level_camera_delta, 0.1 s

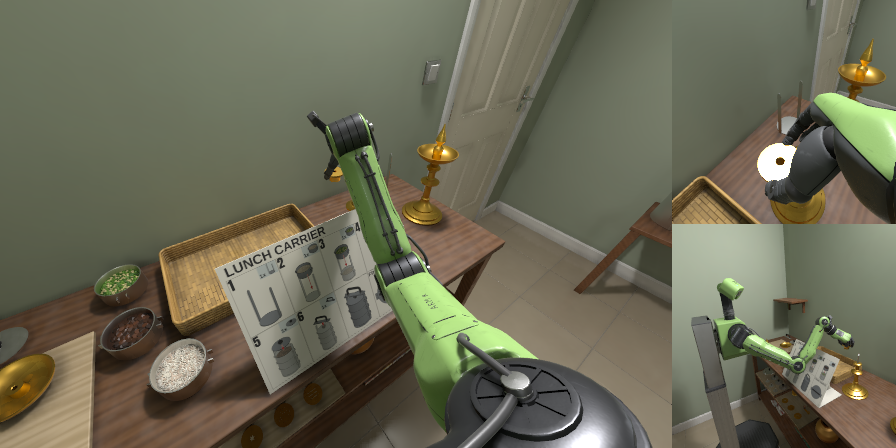R -1 342 628, -41 84 35, 64 -1 77, 30, tips 14 16 124, 15 77 125, 6 45 63, -10 43 56. Base. Head -33 40. Camera 641, 0 64 77, 100 0 0

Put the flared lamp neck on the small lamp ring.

R540488527500510499485t502521496i503480495m500500500r500500500 B500500500
